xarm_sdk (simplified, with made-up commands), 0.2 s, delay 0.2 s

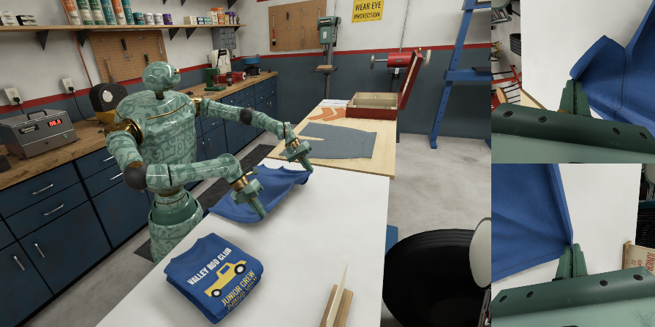R 706 -206 70, 58 1 -82, 82 0 58, 3. L 779 142 84, 58 -1 -81, -81 0 -58, 3. Base. Camera 1033 -832 631, -46 77 -45, 88 48 -8
right.set_servo_cartesian([705.8, -206.1, 70.0, 144.8, -0.3, 90.2])
right.set_gripper_position(22)
left.set_servo_cartesian([779.4, 141.7, 83.7, -144.5, -0.5, -90.3])
left.set_gripper_position(21)
base.move(0.0, 0.0, 0.0)

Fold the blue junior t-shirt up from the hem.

right.set_servo_cartesian([705.4, -204.8, 71.1, 144.7, -0.3, 90.2])
right.set_gripper_position(1)
left.set_servo_cartesian([779.3, 142.5, 83.8, -144.4, -0.5, -90.3])
left.set_gripper_position(1)
base.move(-0.2, -0.1, 0.0)
